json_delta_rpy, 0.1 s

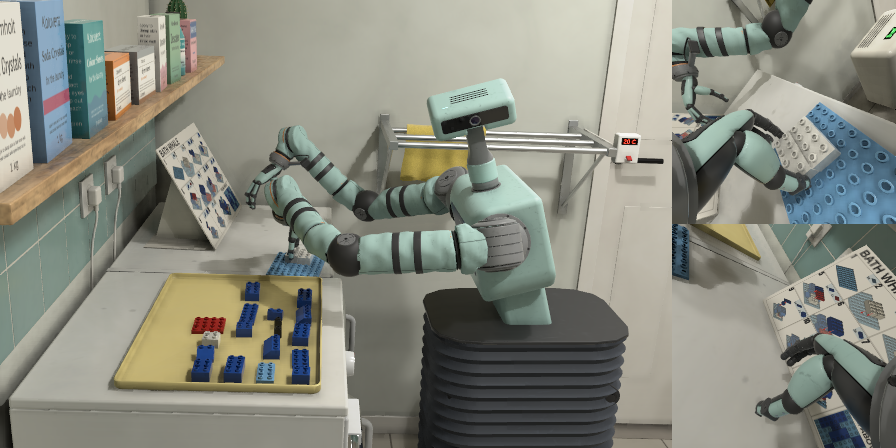R 640 -414 926, -1 0 -100, 86 51 -1, 64, tips 13 1 104, 18 78 105, 3 78 105. L 547 -140 881, 0 0 -100, 14 99 0, 40, tips 13 -3 104, 12 -75 105, 5 -37 52. Base. Camera 497 1695 1527, -3 -95 -30, -100 2 4

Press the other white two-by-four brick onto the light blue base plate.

{"left": {"position": {"x": 0.0, "y": 0.5, "z": 1.4}, "grip": 0.52, "thumb": {"thumb_x": -0.1, "thumb_y": 1.1, "thumb_z": -0.1}}}
